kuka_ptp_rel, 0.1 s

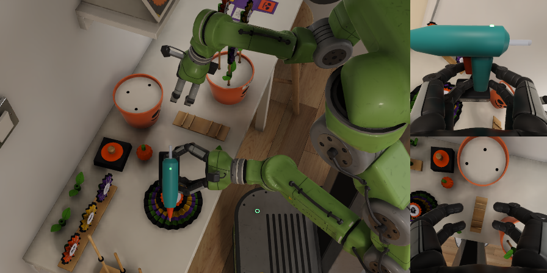R joints -10 -56 73 101 37 -124 151, 388 -173 171, 31 -6 -95, -17 -99 1, 48, tips 18 -32 131, 18 32 131, -18 32 131, -18 -32 130. L joints -46 -50 22 115 94 42 18, 411 61 171, 96 -18 -19, -2 -78 62, 40, tips 19 27 146, 18 -30 146, -18 -17 147, -18 27 146. Torso joints 740. Base. Camera 328 670 1301, 0 -52 -85, -100 1 -1

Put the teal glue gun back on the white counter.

R: PTP_REL {A1 -0.19, A2 -0.97, A3 1.66, A4 -0.65, A5 1.30, A6 -2.08, A7 1.36}
R: GRIP(47.9)
L: PTP_REL {A1 0.48, A2 0.83, A3 1.00, A4 -0.89, A5 -1.74, A6 5.47, A7 -3.73}
L: GRIP(25.2)
